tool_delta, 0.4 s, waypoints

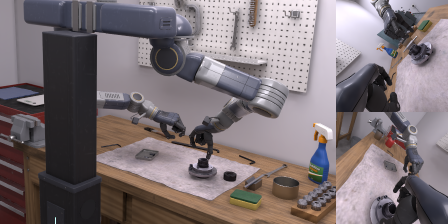R 147 560 1550, -8 99 9, -63 -12 77, 43, tips 15 4 124, 16 81 114, 6 43 75, -10 41 66, -21 39 60. L 70 576 1744, 49 86 13, -81 40 43, 9, tips 18 -30 106, 18 -64 108, 6 -44 74, -10 -40 66, -21 -39 60. Base. Camera 677, 1 26 97, 100 -4 0

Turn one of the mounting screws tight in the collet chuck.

R502508504495500499474t502520482i502483494m500499499r500500500l501500499 L500500500500500500499t500499500i500500500m500501499r500500499l500500500 B500500500
